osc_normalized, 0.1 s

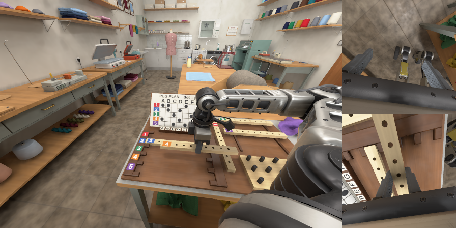R 301 -322 79, 0 0 -100, -74 67 0, 28. L 333 228 183, 0 0 -100, 0 -100 0, 110. Base. Head -36 33. Camera 112 -52 438, 68 -49 -55, -59 -81 0

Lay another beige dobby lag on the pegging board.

[0.049, 0.133, -0.015, 0.000, 0.000, 0.000, 1.00, 0.000, 0.000, 0.000, 0.000, 0.000, 0.000, -1.00, 0.000, 0.000, 0.000, 0.000, 0.000]
